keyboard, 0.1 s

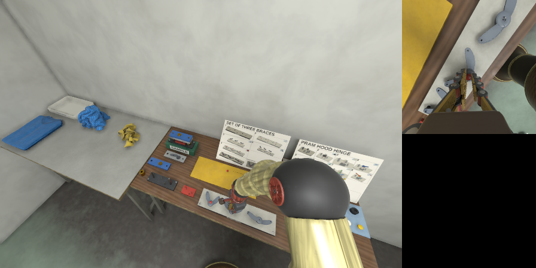R 178 916 279, 1 100 0, 24 0 -97, 11. Base. Camera 975, 0 73 68, 100 0 0

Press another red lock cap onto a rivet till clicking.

> f2 x11
